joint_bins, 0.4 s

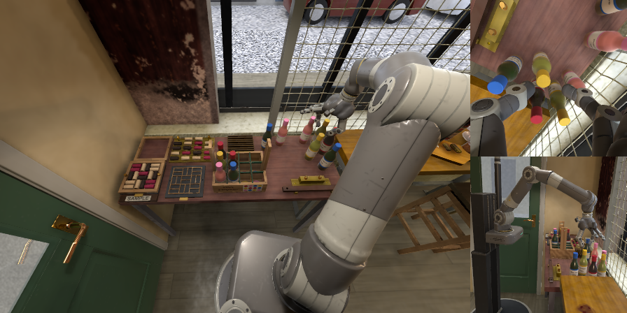R joints 17 33 4 82 -17 74 -79, 676 -136 1093, 7 7 -99, 73 68 10, 41, tips 0 -34 176, 30 124 157, 0 31 178, -30 124 157. Torso joints 803. Base. Camera 13 170 1664, 59 11 -80, 18 -98 0

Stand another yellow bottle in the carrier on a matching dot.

129 130 128 127 129 128 128 69 128 128 128 128 128 128 128 128 128 128 128 128 128 128 128 128
